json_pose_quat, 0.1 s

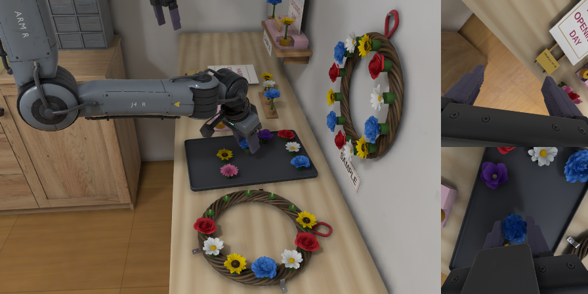R 451 -223 61, 34 11 -93, 29 -96 0, 38. L 445 405 176, 14 -7 -99, 27 -96 11, 94. Base. Camera 74 -872 644, 33 71 -62, 91 -41 0
{"right": {"position": [0.451, -0.223, 0.061], "rotation": [0.029, -0.972, -0.145, -0.182], "gripper": 0.038}, "left": {"position": [0.445, 0.405, 0.176], "rotation": [0.046, 0.987, 0.142, 0.063], "gripper": 0.094}, "base": [0.000, 0.000, 0.000]}

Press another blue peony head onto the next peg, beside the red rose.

{"right": {"position": [0.428, -0.243, 0.092], "rotation": [0.028, -0.973, -0.138, -0.182], "gripper": 0.033}}
